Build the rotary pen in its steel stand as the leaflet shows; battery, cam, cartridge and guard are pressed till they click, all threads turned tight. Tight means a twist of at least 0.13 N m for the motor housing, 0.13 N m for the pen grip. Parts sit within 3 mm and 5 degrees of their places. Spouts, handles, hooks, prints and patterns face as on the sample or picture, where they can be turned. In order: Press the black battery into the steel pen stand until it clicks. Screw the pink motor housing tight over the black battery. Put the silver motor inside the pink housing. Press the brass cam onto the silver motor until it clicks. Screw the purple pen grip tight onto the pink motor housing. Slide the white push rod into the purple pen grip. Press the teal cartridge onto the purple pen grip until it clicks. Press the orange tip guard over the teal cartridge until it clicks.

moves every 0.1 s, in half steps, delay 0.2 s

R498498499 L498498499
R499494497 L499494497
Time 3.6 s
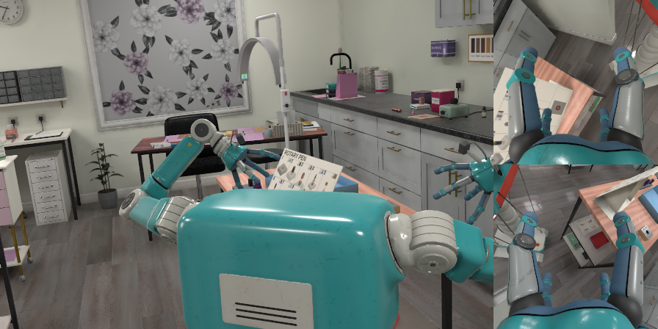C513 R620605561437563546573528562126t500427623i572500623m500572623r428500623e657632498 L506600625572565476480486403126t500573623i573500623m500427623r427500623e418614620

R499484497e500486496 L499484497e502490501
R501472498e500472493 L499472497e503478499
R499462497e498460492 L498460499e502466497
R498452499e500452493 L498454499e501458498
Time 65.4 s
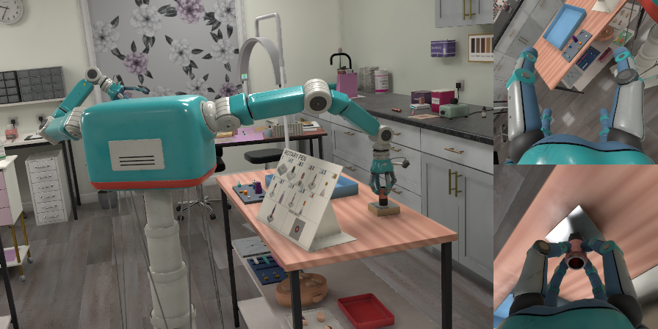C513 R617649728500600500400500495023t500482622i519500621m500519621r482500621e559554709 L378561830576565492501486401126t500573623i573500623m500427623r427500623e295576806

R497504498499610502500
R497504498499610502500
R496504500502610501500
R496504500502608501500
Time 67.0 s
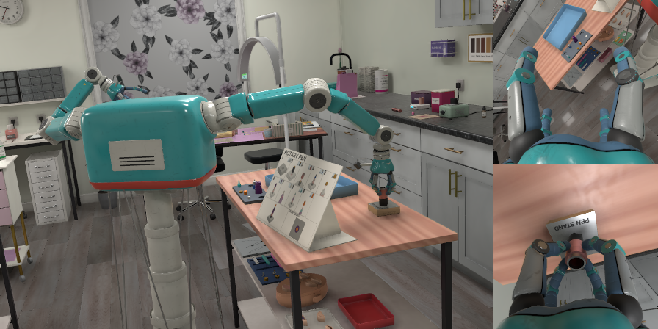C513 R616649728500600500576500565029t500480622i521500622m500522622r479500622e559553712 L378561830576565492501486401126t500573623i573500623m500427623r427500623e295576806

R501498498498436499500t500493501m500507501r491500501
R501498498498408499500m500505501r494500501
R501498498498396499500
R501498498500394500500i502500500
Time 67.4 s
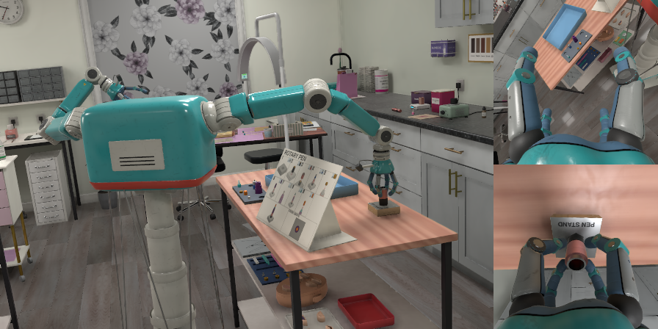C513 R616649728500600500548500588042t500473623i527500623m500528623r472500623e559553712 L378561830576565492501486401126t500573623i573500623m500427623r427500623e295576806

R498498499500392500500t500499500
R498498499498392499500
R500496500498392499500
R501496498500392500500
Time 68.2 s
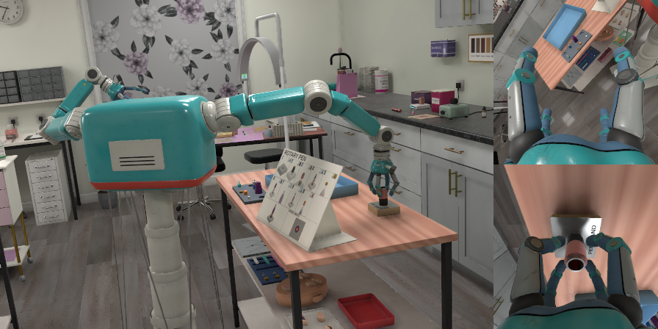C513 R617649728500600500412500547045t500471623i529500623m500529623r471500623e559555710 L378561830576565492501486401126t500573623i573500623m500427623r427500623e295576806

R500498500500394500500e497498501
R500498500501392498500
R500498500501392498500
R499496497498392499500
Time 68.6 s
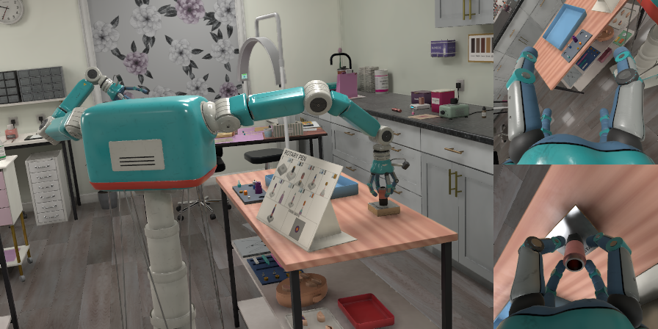C513 R616650728500600500408500461045t500471623i529500623m500529623r471500623e559555709 L378561830576565492501486401126t500573623i573500623m500427623r427500623e295576806

R499498497498392499500
R500498500500392500500
R500498500500394500500
R498498499498394499500
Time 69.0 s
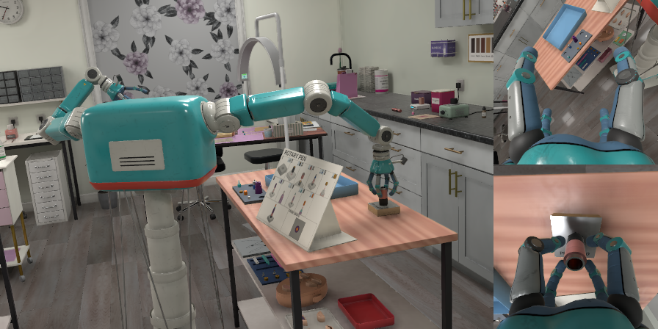C513 R616649728500600500463500407045t500471623i529500623m500529623r471500623e559555708 L378561830576565492501486401126t500573623i573500623m500427623r427500623e295576806

R499498497498392499500
R501496498500392500500
R500498500500392500500
R500498500498392499500
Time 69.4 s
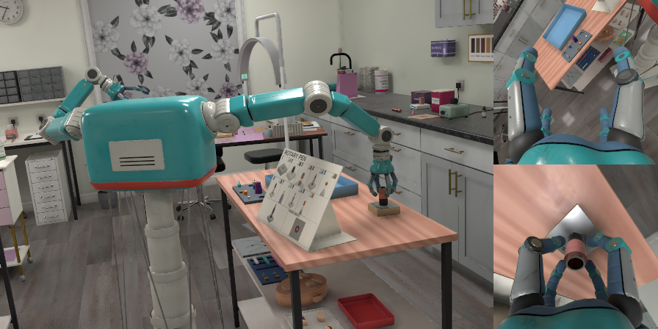C513 R616649727500600500540500408045t500471623i529500623m500529623r471500623e559556707 L378561830576565492501486401126t500573623i573500623m500427623r427500623e295576806

R498498499498392499500e501498503
R498498499500392500500t500504500i497500500m500496500r504500500
R500498500500394500500t500511500i489500500m500489500r511500500
R501498498498400499500t500508497i489500496m500488496r512500496
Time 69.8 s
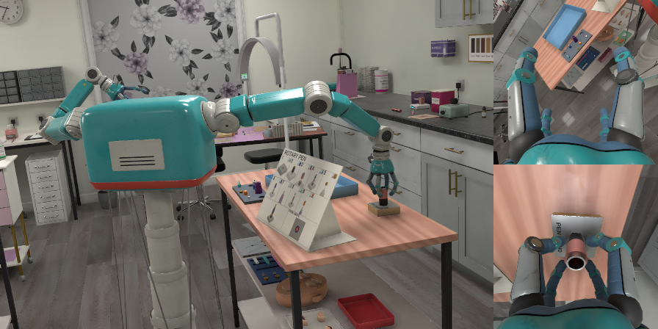C513 R616649728500600500590500456045t500471623i529500623m500529623r471500623e559556707 L378561830576565492501486401126t500573623i573500623m500427623r427500623e295576806

R500498500500434500500t500502500i499500500m500498500r502500500
R498500499500472500500t500499501i497500501m500500501r503500501
R498498499t500510496i486500494m500485493r515500494
Rt500522488i470500482m500469481r530500481
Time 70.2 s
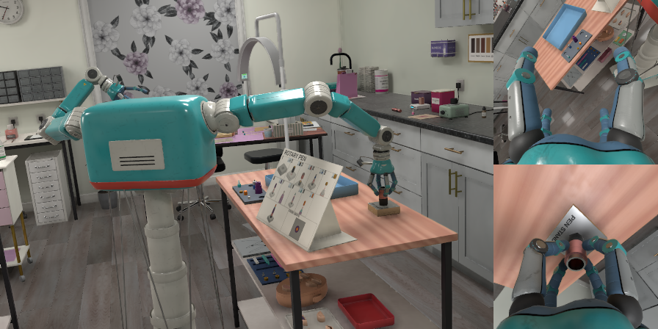C513 R616650728500600500599500513031t500477623i523500622m500522623r478500623e559556707 L378561830576565492501486401126t500573623i573500623m500427623r427500623e295576806

Rt500529480i461500468m500460467r539500467
Rt500523486i467500476m500466475r533500475
Rt500519489i472500482m500471481r528500481
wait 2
R499492497
hold
Rt500520488i470500480m500469479r530500479
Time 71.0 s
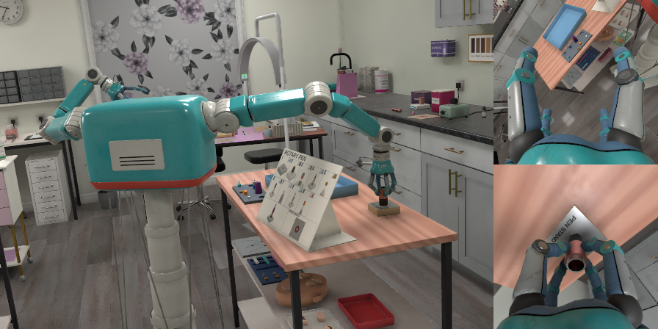C513 R616650728500600500599500514024t500482621i519500621m500519622r482500622e559556707 L378561830576565492501486401126t500573623i573500623m500427623r427500623e295576806

Rt500523486i467500476m500465475r534500475
Rt500526483i464500472m500463470r536500471
R499494497500524500500t500522487i468500478m500467477r532500477
R499494497500568500500t500517490i474500484m500473483r526500483
R499494497502598501500t500514493i479500488m500477487r522500487
R499494497502608501500t500511495i482500491m500480490r518500490
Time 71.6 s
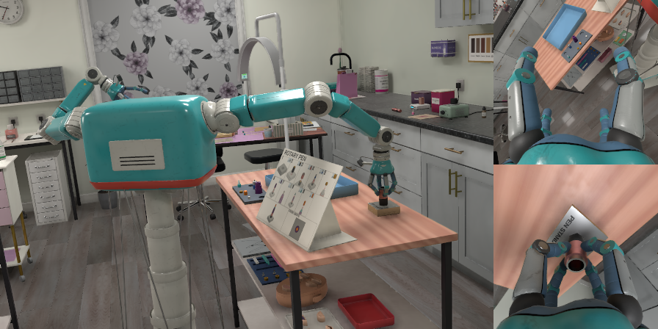C513 R616650728500600500600500500024t500482621i519500621m500519622r482500622e559556706 L378561830576565492501486401126t500573623i573500623m500427623r427500623e295576806

R499494497500612500500t500510496i484500493m500483492r516500492
R499494497500612500500t500509496i486501493m500485492r514501493
R499494497500610500500t500508496i487501494m500486493r513501494
R499494497502610501500i488501494m500487494r512501494
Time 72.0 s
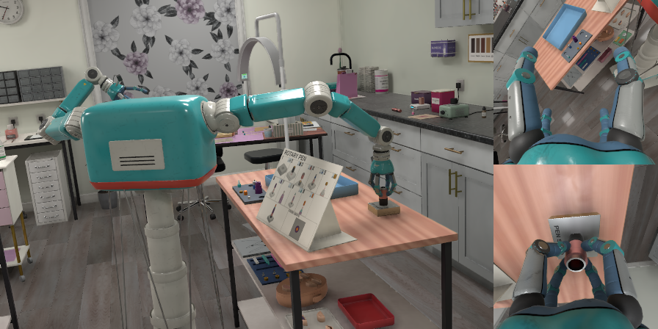C513 R616650727500600500562500422025t500481622i520500622m500519622r481500622e559556707 L378561830576565492501486401126t500573623i573500623m500427623r427500623e295576806

R499494497502612501500t500507497i489501495e500494509
R499494497500610500500m500488495r511500495
R500494500500610500500t500507497m500489495
R498494499500612500500i490500495
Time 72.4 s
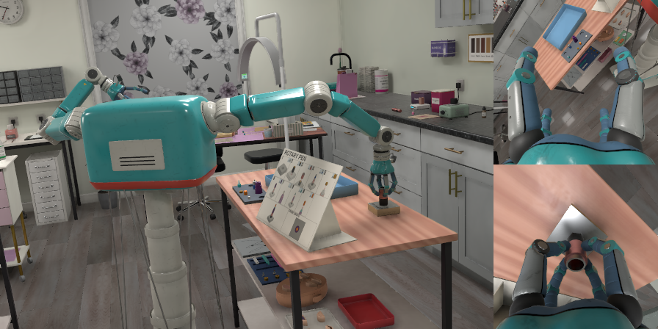C513 R616650728500600500486500401026t500480622i520500622m500519622r481500622e559555708 L378561830576565492501486401126t500573623i573500623m500427623r427500623e295576806

R499496497500612500500t500505498i492500497m500491496r509500496
R499496497502610501500t500503499i494500498m500493497r506500497
R499494497502610501500m500492497r507500497
R499496497500610500500t500505498i492500496m500491496r509500496
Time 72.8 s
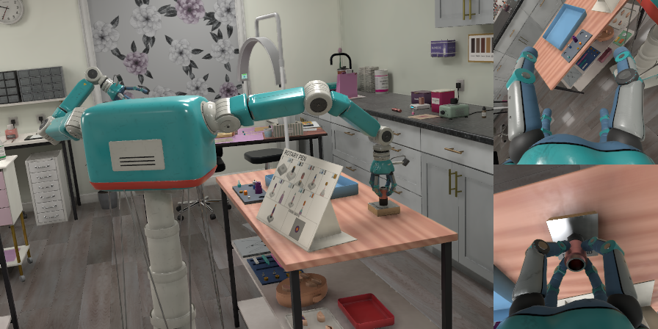C513 R616650728500600500418500442026t500480622i520500622m500519622r480500622e559555709 L378561830576565492501486401126t500573623i573500623m500427623r427500623e295576806

R499496497500612500500t500504498i494500497m500493497r507500497
R498496499500612500500
R498496499502612501500t500505498i493500497m500492496r508500496
R499496497502610501500t500504499i494500498m500493497r507500497
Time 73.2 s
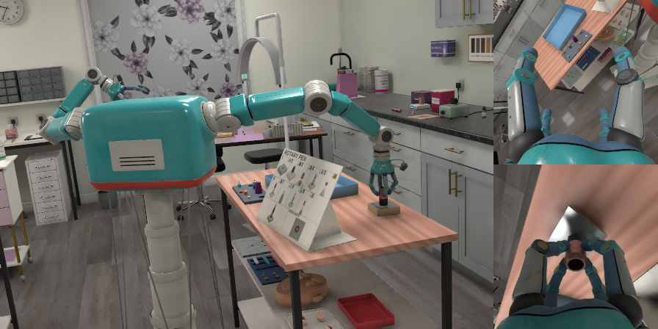C513 R617650728500600500402500520026t500480622i520500622m500520622r480500622e559555709 L378561830576565492501486401126t500573623i573500623m500427623r427500623e295576806

R499494497502610501500
R498494499500610500500e501494510
R498496499500612500500
R498496499502612501500
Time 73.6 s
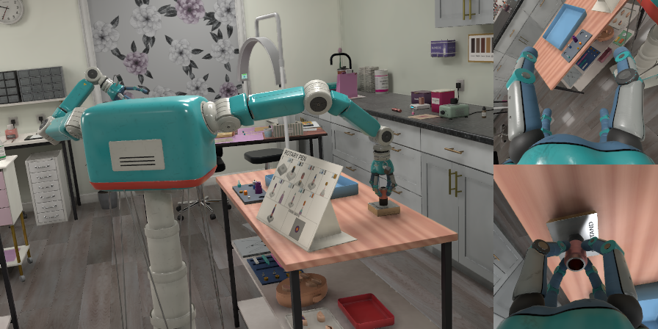C513 R617650727500600500447500585027t500480622i520500622m500520622r480500622e559554710 L378561830576565492501486401126t500573623i573500623m500427623r427500623e295576806

R498496499502612501500
R498496499502610501500
R498496499502610501500
R498496499502610501500
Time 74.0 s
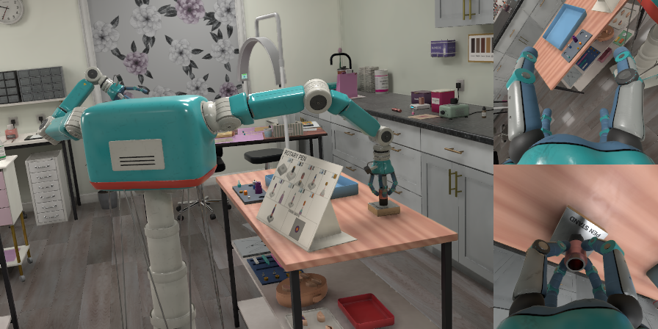C513 R617650727500600500526500597027t500480623i520500622m500520622r480500622e559554711 L378561830576565492501486401126t500573623i573500623m500427623r427500623e295576806

R498494499500588500500t500502499i497500499m500496499r503500499
R498494499500546500500t500499500i499500500m500499500r501500500
Rt500498500i502500500m500501500r499500500
Rt500497500i503500500m500503500r497500500
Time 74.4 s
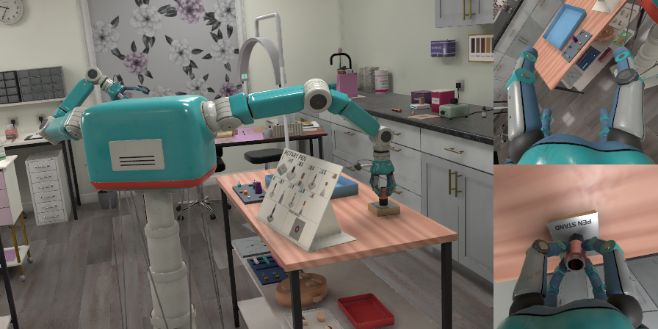C513 R616650728500600500576500565028t500480623i520500622m500521623r479500623e559553712 L378561830576565492501486401126t500573623i573500623m500427623r427500623e295576806

R499496497500490500500t500496500i504500500m500504500r496500500
R500498500500474500500t500494500i506500500m500506500r494500500
R500498500500450500500t500495500m500506500r494500500
R500498500500420500500t500496500i504500500
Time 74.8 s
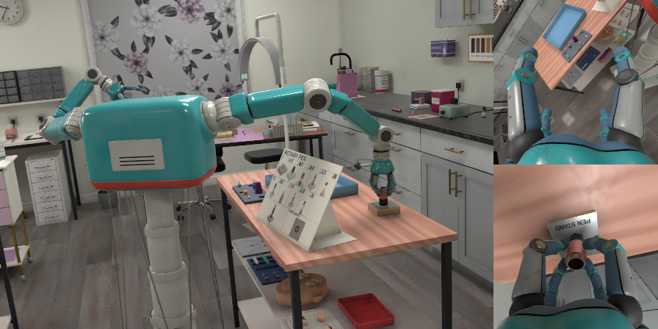C513 R616649727500600500571500571036t500475623i524500623m500525623r476500623e559553711 L378561830576565492501486401126t500573623i573500623m500427623r427500623e295576806

R499498497498400499500
R499498497498394499500
R500496500500392500500r499500500
R500496500500392500500i501500500
